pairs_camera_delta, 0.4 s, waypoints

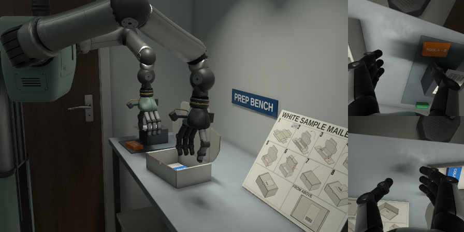R 60 118 1151, -11 98 14, -50 -18 85, 59, tips 0 -39 145, 23 38 147, 0 38 147, -23 38 146. L -117 59 1608, 0 98 20, -53 -17 83, 102, tips 0 60 145, 23 -59 147, 0 -59 147, -23 -59 147. Base. Camera 1391, 0 -98 -21

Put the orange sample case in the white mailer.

R: position x=+0 y=+0 z=+0 grip=+1 thumb thumb_x=+0 thumb_y=+0 thumb_z=+0 index index_x=+0 index_y=+1 index_z=+0 middle middle_x=+0 middle_y=+0 middle_z=+0 ring ring_x=+0 ring_y=+0 ring_z=+0 | L: position x=-56 y=+14 z=+72 rotation rx=+0.4 ry=-1.3 rz=+0.0 grip=+1 thumb thumb_x=+0 thumb_y=+0 thumb_z=+0 index index_x=+0 index_y=+0 index_z=+0 middle middle_x=+0 middle_y=+0 middle_z=+0 ring ring_x=+0 ring_y=+0 ring_z=+0 | base forward=+0 left=+0 turn_left=+0.0
